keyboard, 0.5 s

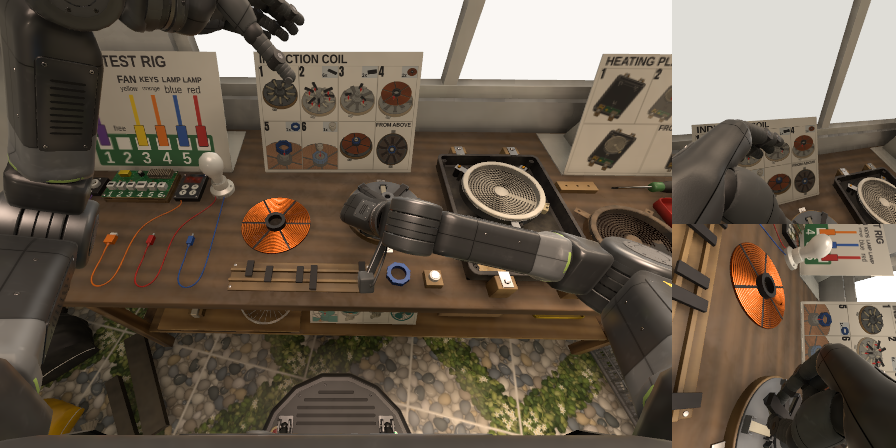R 66 494 355, 29 87 40, -81 0 58, 3, tips 15 34 124, 16 59 125, 7 45 63, -10 41 57, -22 41 52. L -59 164 409, 73 68 9, -1 14 -99, 96, tips 15 12 123, 21 -106 124, 4 -106 125, -13 -107 122, -28 -104 102. Base. Head 0 52. Camera 586, 0 81 59, 100 0 0

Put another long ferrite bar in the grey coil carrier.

R> d64 r3 w67 e21 x3 ring 0 1 -1 little 0 1 -1
